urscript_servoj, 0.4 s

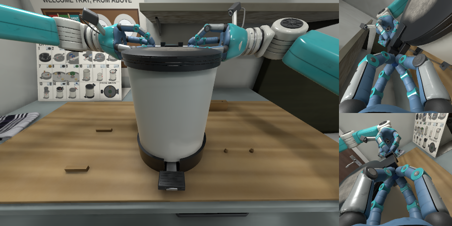R joints 41 27 -19 83 112 -60 103, 537 -62 254, 11 99 -8, 25 -10 -96, 6, tips 0 -10 122, 10 0 123, 0 9 123, -10 0 122. L joints 70 46 -74 72 -6 53 157, 535 51 254, -7 -99 -11, -96 9 -25, 5, tips 0 9 122, 10 0 122, 0 -10 122, -9 0 122. Torso joints 516. Base. Head 0 32. Camera 166 0 272, 85 0 -52, 0 -100 0
servoj([0.7242, 0.4707, -0.3389, 1.4464, 1.9467, -1.0536, 1.7900]) # right
rq_move(243) # right
set_thumb([0.000, -0.010, 0.122]) # right
set_index([0.010, 0.000, 0.123]) # right
set_middle([0.000, 0.009, 0.123]) # right
set_ring([-0.010, 0.000, 0.122]) # right
servoj([1.2269, 0.7950, -1.2847, 1.2621, -0.1038, 0.9246, 2.7384]) # left
rq_move(244) # left
set_thumb([0.000, 0.009, 0.122]) # left
set_index([0.010, 0.000, 0.122]) # left
set_middle([0.000, -0.010, 0.122]) # left
set_ring([-0.009, 0.000, 0.122]) # left
set_torso([0.516])
set_base([0.000, 0.000, 0.0000])
set_head([0.0002, 0.5503])

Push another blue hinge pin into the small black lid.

servoj([0.7349, 0.4473, -0.3575, 1.4441, 1.9262, -1.0297, 1.7993]) # right
rq_move(255) # right
set_thumb([0.000, 0.003, 0.114]) # right
set_index([-0.013, -0.001, 0.108]) # right
set_middle([-0.001, -0.012, 0.109]) # right
set_ring([0.011, -0.001, 0.109]) # right
servoj([1.2382, 0.7652, -1.2893, 1.2557, -0.1059, 0.8996, 2.7432]) # left
rq_move(255) # left
set_thumb([-0.001, -0.009, 0.110]) # left
set_index([-0.018, 0.003, 0.100]) # left
set_middle([-0.002, 0.018, 0.100]) # left
set_ring([0.020, 0.003, 0.099]) # left
